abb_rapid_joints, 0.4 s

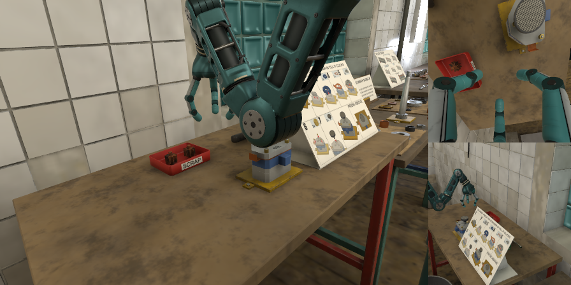R joints -5 17 131 -29 -114 -156, 436 -14 189, 0 0 -100, -79 61 0, 71, tips 0 -44 152, 38 22 152, -38 22 152. Torso joints 758. Base. Camera -118 351 346, 79 -51 -34, -56 -82 -8
MoveAbsJ [-5.4,16.9,131.1,-28.6,-113.7,-156.5], vmax, fine, tool0;
g_MoveTo 71.1;
Set_thumb [0.0,-43.7,152.4];
Set_index [37.9,21.9,152.0];
Set_middle [-38.3,22.1,152.3];
Set_torso [758.5];
Set_base [0.0,0.0,0.0];

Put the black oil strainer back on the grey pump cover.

Stop;
